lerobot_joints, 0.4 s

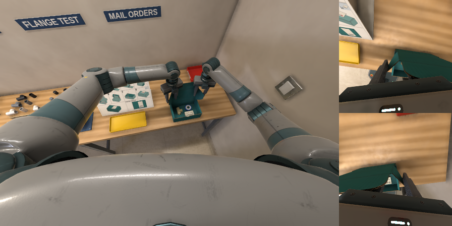R joints 43 29 -49 92 48 -100 48, 621 -206 157, 4 0 -100, -7 -100 -1, 53. L joints 64 14 -88 88 65 -85 104, 574 -5 157, 0 0 -100, 49 -87 0, 54. Torso joints 927. Base. Head 1 63. Camera 121 0 832, 45 1 -89, 2 -100 0
{"right_j1.pos": 42.6, "right_j2.pos": 28.5, "right_j3.pos": -49.1, "right_j4.pos": 92.4, "right_j5.pos": 47.5, "right_j6.pos": -99.7, "right_j7.pos": 47.9, "right_grip.pos": 42, "left_j1.pos": 64.5, "left_j2.pos": 14.0, "left_j3.pos": -88.0, "left_j4.pos": 88.2, "left_j5.pos": 65.2, "left_j6.pos": -85.0, "left_j7.pos": 104.4, "left_grip.pos": 42, "t1.pos": 926.8, "forward.pos": 0.0, "left.pos": 0.0, "turn_left.pos": 0.0, "pan.pos": 1.1, "tilt.pos": 62.8}

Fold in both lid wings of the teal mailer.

{"right_j1.pos": 37.6, "right_j2.pos": 35.4, "right_j3.pos": -50.1, "right_j4.pos": 102.5, "right_j5.pos": 41.0, "right_j6.pos": -87.1, "right_j7.pos": 39.7, "right_grip.pos": 46, "left_j1.pos": 65.8, "left_j2.pos": 16.4, "left_j3.pos": -90.1, "left_j4.pos": 90.1, "left_j5.pos": 66.6, "left_j6.pos": -83.2, "left_j7.pos": 91.7, "left_grip.pos": 47, "t1.pos": 927.7, "forward.pos": 0.0, "left.pos": 0.0, "turn_left.pos": 0.0, "pan.pos": 1.1, "tilt.pos": 62.7}
